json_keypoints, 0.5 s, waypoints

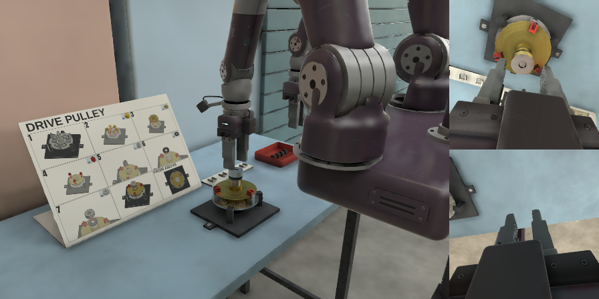R 373 -204 1036, 0 1 -100, 1 -100 -1, 25. L 386 49 992, 0 0 -100, -18 98 0, 52. Base. Camera -162 676 1344, 64 -68 -36, -73 -68 0
{"right": {"points": [373.0, -205.1, 1155.9, 373.2, -182.0, 1036.0, 373.7, -226.6, 1035.7]}, "left": {"points": [386.3, 49.0, 1111.5, 379.3, 84.4, 991.6, 392.5, 13.8, 991.5]}, "base": [0.0, 0.0, 0.000]}

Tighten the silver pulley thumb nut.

{"right": {"points": [372.7, -204.8, 1156.1, 373.0, -181.7, 1036.2, 373.5, -226.3, 1035.9]}, "left": {"points": [372.0, 121.4, 1176.8, 347.9, 148.2, 1056.9, 394.5, 93.6, 1056.8]}}
